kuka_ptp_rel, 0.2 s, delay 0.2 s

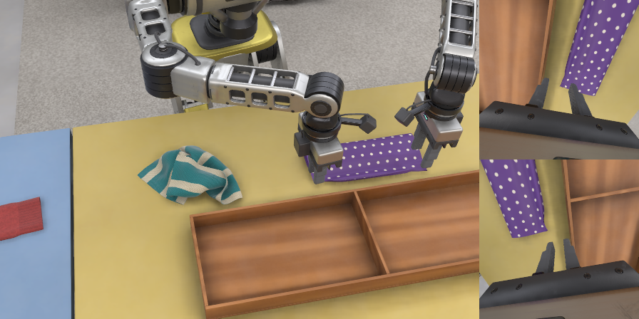R joints 97 10 -90 65 -83 92 -29, 524 -18 83, 0 4 -100, 100 -9 0, 19. L joints 110 31 -114 70 -68 82 -65, 549 205 79, 0 -4 -100, -99 17 -1, 40. Torso joints 279. Base. Camera 1155 -414 973, -61 23 -76, 35 94 0

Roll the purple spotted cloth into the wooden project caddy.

R: PTP_REL {A1 0.40, A2 11.03, A3 0.97, A4 12.84, A5 0.70, A6 1.25, A7 -3.64}
R: GRIP(27.8)
L: PTP_REL {A1 2.20, A2 -1.31, A3 0.03, A4 9.45, A5 -0.18, A6 -1.93, A7 9.84}
L: GRIP(53.8)
